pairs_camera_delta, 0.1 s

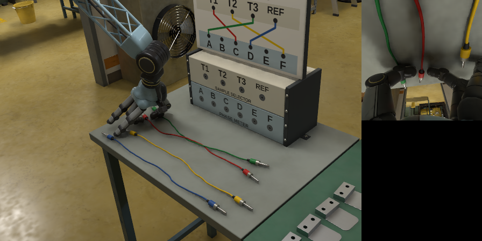R -119 -3 1431, -13 67 73, -87 27 -40, 23, tips 0 -24 156, 30 125 157, 0 22 160, -30 125 157. Camera 735, -10 -85 -52

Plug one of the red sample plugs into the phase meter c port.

position x=-1 y=+2 z=+2 rotation rx=-0.1 ry=-0.2 rz=+0.3 grip=-7 thumb thumb_x=+0 thumb_y=+3 thumb_z=+2 index index_x=+0 index_y=+1 index_z=+0 middle middle_x=+0 middle_y=-5 middle_z=+0 ring ring_x=+0 ring_y=+0 ring_z=+0
